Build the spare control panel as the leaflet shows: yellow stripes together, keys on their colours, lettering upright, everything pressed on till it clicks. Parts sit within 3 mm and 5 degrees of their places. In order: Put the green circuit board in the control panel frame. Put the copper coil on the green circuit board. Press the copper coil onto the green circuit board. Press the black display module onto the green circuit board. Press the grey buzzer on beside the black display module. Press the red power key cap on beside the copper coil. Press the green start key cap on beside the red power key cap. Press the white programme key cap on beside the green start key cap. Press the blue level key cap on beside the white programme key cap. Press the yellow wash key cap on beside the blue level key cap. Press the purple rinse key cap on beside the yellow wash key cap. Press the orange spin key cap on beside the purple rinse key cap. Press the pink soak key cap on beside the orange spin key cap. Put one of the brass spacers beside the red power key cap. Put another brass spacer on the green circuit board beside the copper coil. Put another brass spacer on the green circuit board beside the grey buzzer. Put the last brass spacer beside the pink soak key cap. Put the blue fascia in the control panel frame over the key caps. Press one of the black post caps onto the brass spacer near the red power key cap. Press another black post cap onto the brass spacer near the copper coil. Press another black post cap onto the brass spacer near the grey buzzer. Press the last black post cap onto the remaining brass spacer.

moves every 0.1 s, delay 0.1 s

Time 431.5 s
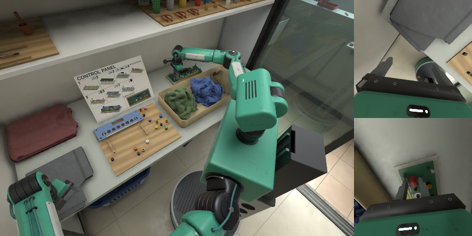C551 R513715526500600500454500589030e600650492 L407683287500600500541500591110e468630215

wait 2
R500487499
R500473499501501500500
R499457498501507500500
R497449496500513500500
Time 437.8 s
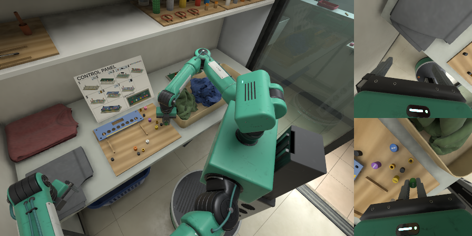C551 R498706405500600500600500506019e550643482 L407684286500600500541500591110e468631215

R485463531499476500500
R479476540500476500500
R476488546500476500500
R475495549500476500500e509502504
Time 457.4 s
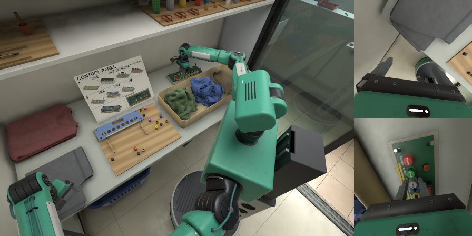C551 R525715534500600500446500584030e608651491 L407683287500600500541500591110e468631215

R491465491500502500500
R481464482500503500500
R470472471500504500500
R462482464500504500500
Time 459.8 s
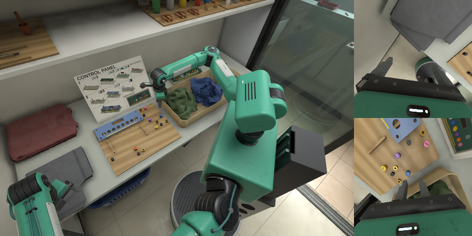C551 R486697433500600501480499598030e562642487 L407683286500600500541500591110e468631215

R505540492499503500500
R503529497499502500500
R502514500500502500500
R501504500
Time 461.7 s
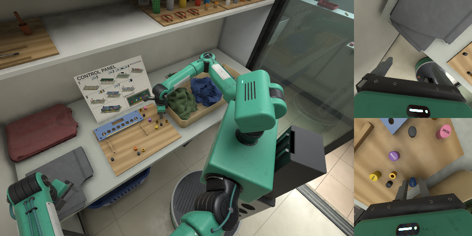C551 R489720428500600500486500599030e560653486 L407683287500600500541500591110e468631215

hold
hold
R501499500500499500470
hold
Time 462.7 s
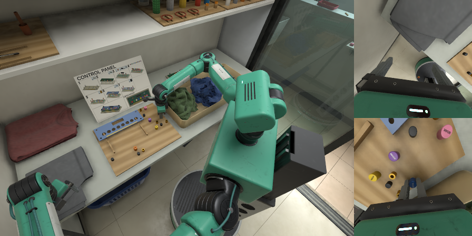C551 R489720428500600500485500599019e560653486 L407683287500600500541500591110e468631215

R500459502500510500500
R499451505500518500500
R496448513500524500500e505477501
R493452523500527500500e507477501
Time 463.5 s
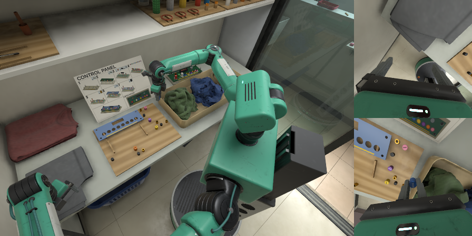C551 R484690442500600500537500593019e565640487 L407683286500600500541500591110e468631215

R487500554501527500500
R491500555501527500500
R498500556501528500500
R505500556501528501500e512500503
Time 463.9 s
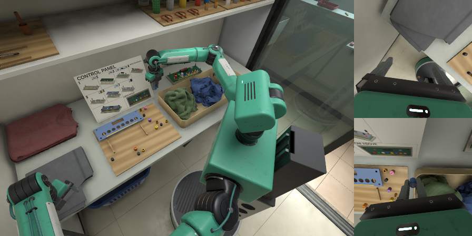C551 R478689462500600499566500575019e568641488 L407684287500600500541500591110e468631215

R513501554501527501500e517501504
R521501552501527500500e519500504
R528504549501527500500
R533505545501527500500
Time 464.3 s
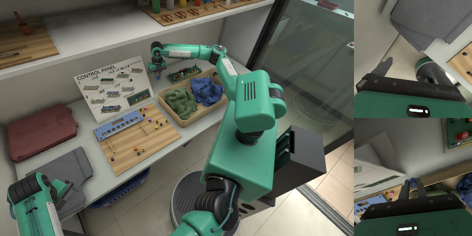C551 R482690488500600500592500539019e575641490 L407683287500600500541500591110e468631215

R536507542500527500500
R538508541500527500500
R540509539500527500500
R541510537500527500500
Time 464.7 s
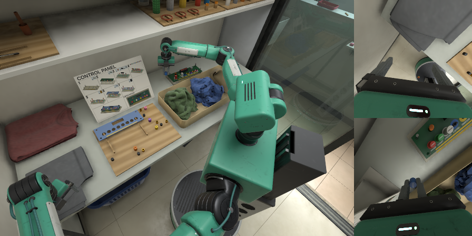C551 R496693506500600500600500500019e588644492 L407683287500600500541500591110e468631215

R542510536501527499500
R542510536501528499500
R542511535500528500500
R542512535500527500500e524502497
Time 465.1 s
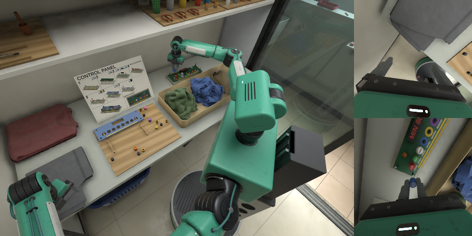C551 R513697522500600500592500461019e601646492 L407683287500600500541500591110e468631215

R540515533501526500500
R535519528501525500500
R524522518500520500500
R512520509500513500500
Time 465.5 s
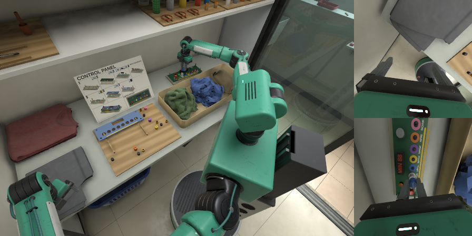C551 R529704536500600500571500429019e611648491 L407683287500600500541500591110e468631215

R503512502500507500500
R501503500
hold
hold
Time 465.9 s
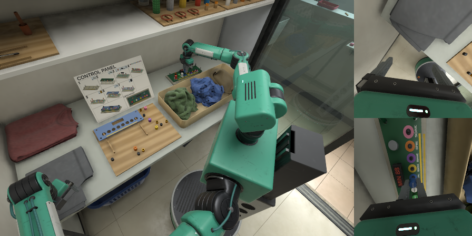C551 R531710539500600499561500421019e612649491 L407683287500600500541500591110e468631215

hold
R500499499
R499499498
R499499497
hold
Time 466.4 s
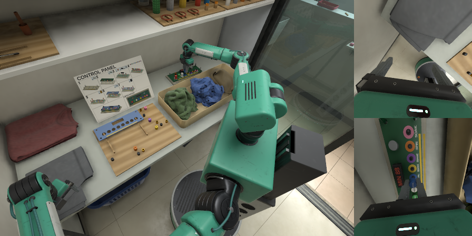C551 R531710539500600499561500421019e612649491 L407683287500600500541500591110e468631215

hold
hold
R500503499500499500500
R500507499
R500509499501499500500
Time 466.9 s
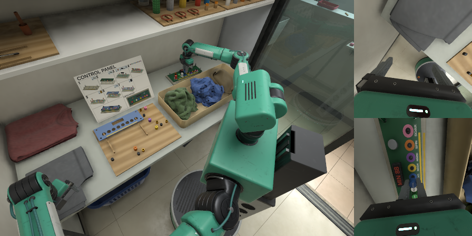C551 R531711538500600499562500421019e612649491 L407683287500600500541500591110e468631215

R501507499
R501504499
hold
hold
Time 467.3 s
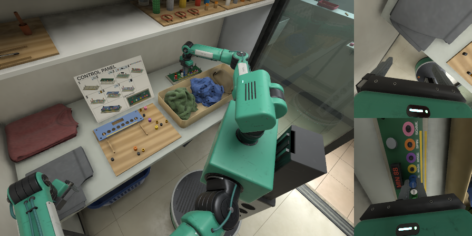C551 R531713538500600500562500422019e612650491 L407683287500600500541500591110e468631215

hold
R500503499
R501507499
R500508499
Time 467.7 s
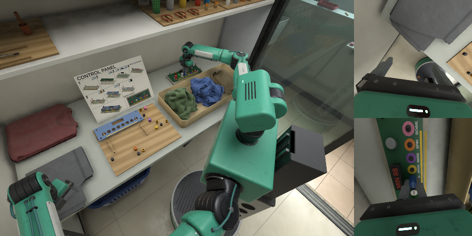C551 R531714538500600500562500422019e611650491 L407683287500600500541500591110e468631215

R500508499
R500508499
hold
R500505499
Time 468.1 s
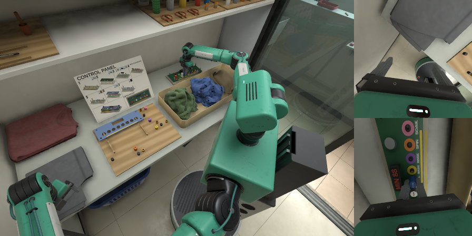C551 R531715538500600501562501422019e611650491 L407683286500600500541500591110e468631215

R500502499
R500499499
R500497499
R500496499
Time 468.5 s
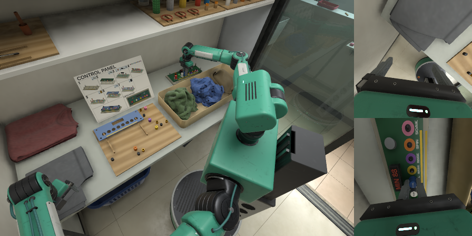C551 R531715538500600500562500422019e611650491 L407683287500600500541500591110e468631215

hold
hold
R500499498
R500501498500500500511
hold
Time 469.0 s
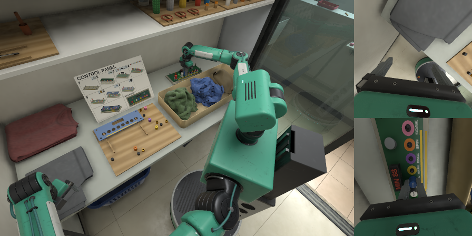C551 R531715538500600500562500422019e611650491 L407683287500600500541500591110e468631215

R500500499
hold
R501497500
R501487499
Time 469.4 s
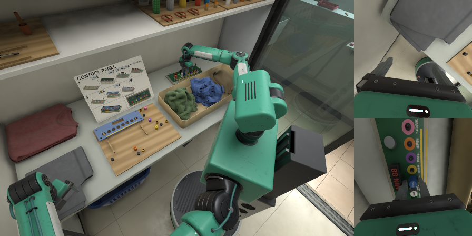C551 R531716538500600500562500422030e611650491 L407683287500600500541500591110e468631215

R499474498500499500500
R492465490500495500500
R482464479500490500500
R471472468500486500500e484492502
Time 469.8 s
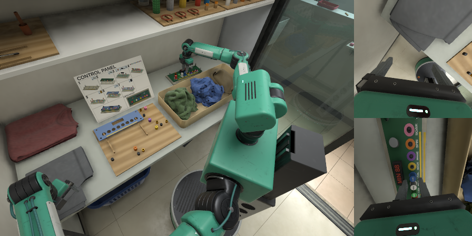C551 R530707537500600500564500424030e611649491 L407683287500600500541500591110e468631215

R464483461500484500500e478491503
R461490457500483500500
R461492456500483500500
R461493456499483500500
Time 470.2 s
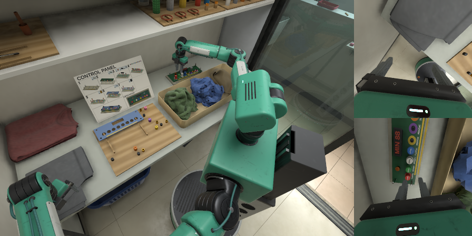C551 R516699522500600500580500439030e604646492 L407683287500600500541500591110e468631215

R461493456499483500500
R461493456500483500500
R462494456500483500500
R463494455500483501500e464493497
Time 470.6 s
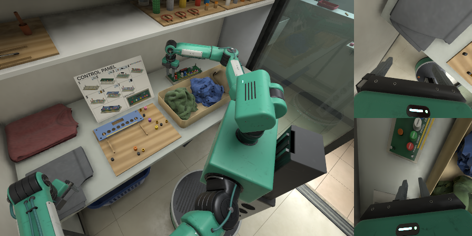C551 R499696504500600500592500461030e592645492 L407683287500600500541500591110e468631215

R465494453499483501500
R467494452500483500500
R469495451500483500500
R472497449500483500500
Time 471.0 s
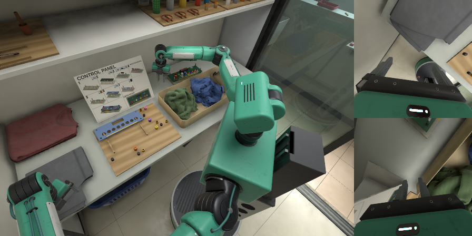C551 R484694484500600500599500485030e578642490 L407683287500600500541500591110e468632215

R476497447499483501500
R483498445499483501500
R489499443500483500500
R496499442500483500500e474495491
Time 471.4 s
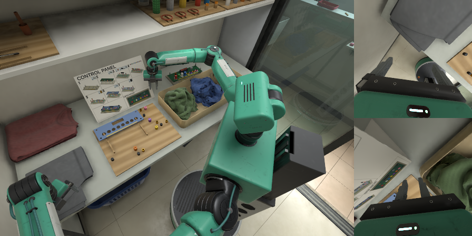C551 R474693462500600500600500509030e564642487 L407683287500600500541500591110e468632215

R501499441499483500500
R507499442499483500500
R511500442500483500500
R514499443500483500500
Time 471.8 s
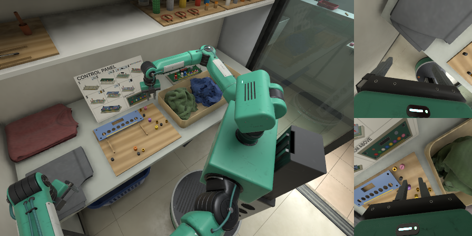C551 R473693441500600500595500531030e555640484 L407683286500600500541500591110e468631215

R516500444499483500500
R516507447499483500500
R515517451499483500500e477504488
R511533464499484500500
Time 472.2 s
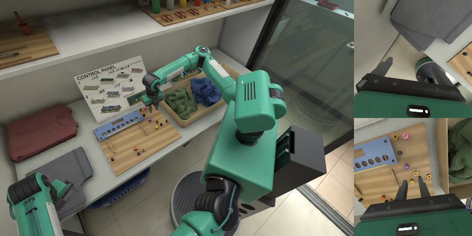C551 R480694415500600501583500556030e546640479 L407683286500600500541500591110e468631215

R507543479499485500500
R505541492500487500500
R503529498500491500500
R502514499
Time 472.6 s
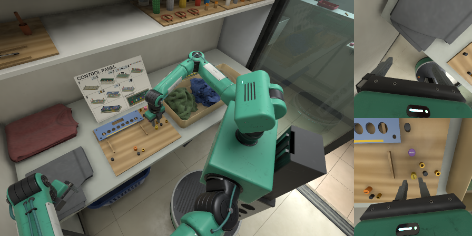C551 R483710404500600500569499572030e540647476 L407684286500600500541500591110e468631215

R501504500499499501500
hold
hold
R501499500500500500500
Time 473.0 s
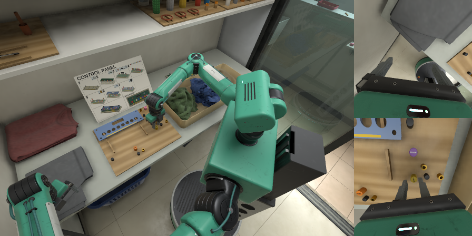C551 R483714404500600500566500575030e540649477 L407684286500600500541500591110e468631215

hold
R501502500
R501506501
R501511502
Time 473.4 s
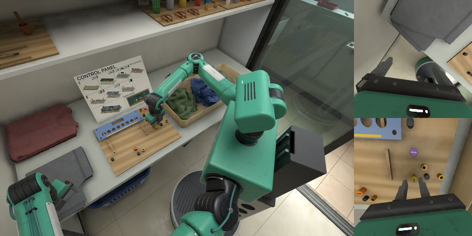C551 R483714404500600500566500575030e540649476 L407684286500600500541500591110e468631215

R501513501
R502512501
R502508500
R501504500
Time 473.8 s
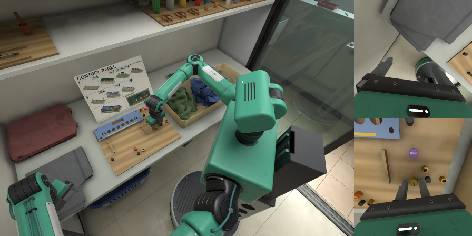C551 R483719404500600500566500575030e540652476 L407684286500600500541500591110e468631215

hold
hold
R501499501500499500470
hold
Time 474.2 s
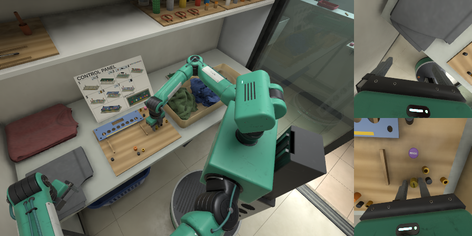C551 R483720404500600500566500575030e540653476 L407684286500600500541500591110e468631215

hold
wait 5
R503499501
hold
hold
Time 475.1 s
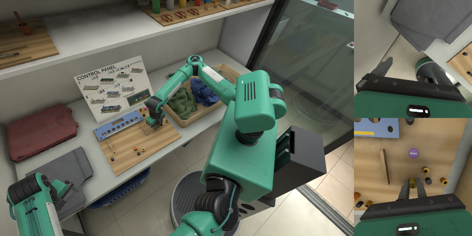C551 R483720404500600500566500575019e540653476 L407684286500600500541500591110e468631215

hold
R501487501
R501474501500501500500
R501458503500506500500e503476501
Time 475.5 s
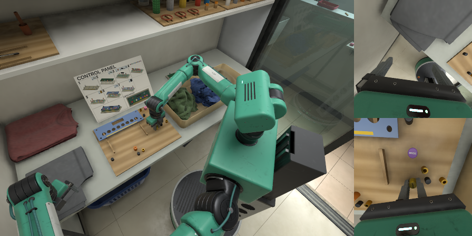C551 R483719404500600500566500575019e541652477 L407684286500600500541500591110e468631215

R500450506500512500500 Le498501502
R498447515500515500500
R495451525500516500500
R493466538500517500500
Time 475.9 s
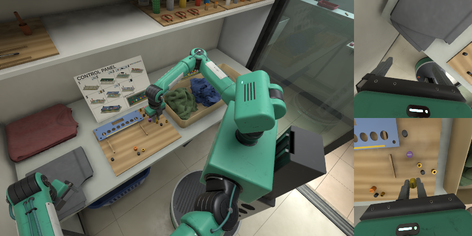C551 R482699407500600500576500565019e543640478 L407683286500600500541500591110e468631215

R490478549500517500500
R490490554500517500500
R490497556501516500500
R491500557501517500500
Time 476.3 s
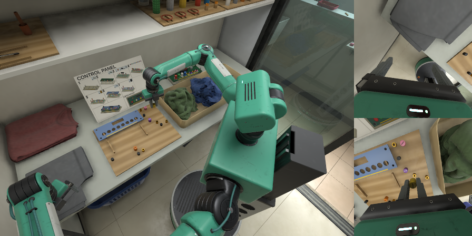C551 R478689425500600499589500545019e553637482 L407684287500600500541500591110e468631215

R494500557501517500500
R498499557500517500500
R503499557500516500500
R508500557501516500500
